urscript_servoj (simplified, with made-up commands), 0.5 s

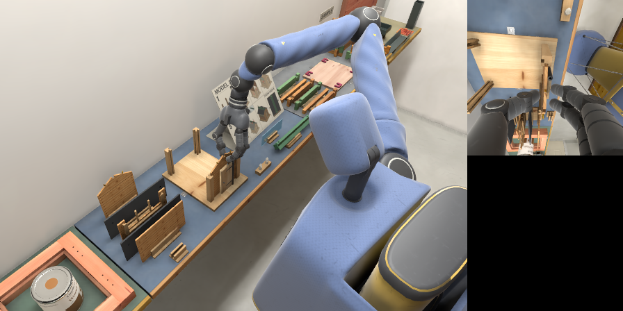R joints 120 42 -98 130 -64 31 -4, 535 -51 182, -13 32 -94, -98 -20 6, 17, tips 0 -21 176, 15 19 178, -15 19 178. Torso joints 506. Base. Camera -148 535 1066, 53 -47 -70, -65 -76 2
servoj([2.0886, 0.7404, -1.7034, 2.2664, -1.1194, 0.5466, -0.0634])
rq_move(226)
set_thumb([0.000, -0.021, 0.176])
set_index([0.015, 0.019, 0.178])
set_middle([-0.015, 0.019, 0.178])
set_torso([0.506])
set_base([0.000, 0.000, 0.0000])

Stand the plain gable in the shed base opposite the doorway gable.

servoj([2.1446, 0.6806, -1.6728, 2.1930, -1.1329, 0.6232, -0.0542])
rq_move(225)
set_index([0.015, 0.020, 0.178])
set_middle([-0.015, 0.020, 0.178])
set_base([0.000, 0.000, 0.0002])
